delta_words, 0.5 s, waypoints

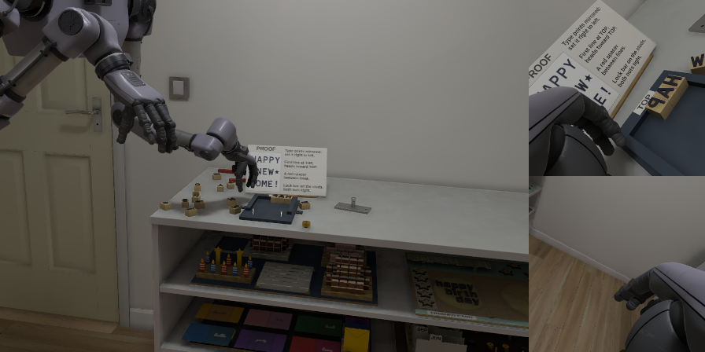R -221 213 1016, 0 100 0, 91 0 -42, 96, tips 15 -12 123, 26 105 124, 5 106 125, -16 106 122, -40 102 103. L -43 488 1679, 3 100 4, -56 5 -83, 39, tips 15 -20 124, 23 -74 126, 5 -74 125, -11 -40 66, -27 -38 59. Base. Camera 558, 1 26 97, 100 -4 0

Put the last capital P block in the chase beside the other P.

R away 1 tipaway 0 L left 120 down 10 near 30 tipnear 9 cw 30 tipleft 10 open 1t500499500i500500500m500500500r500500500l500500500 B500500500
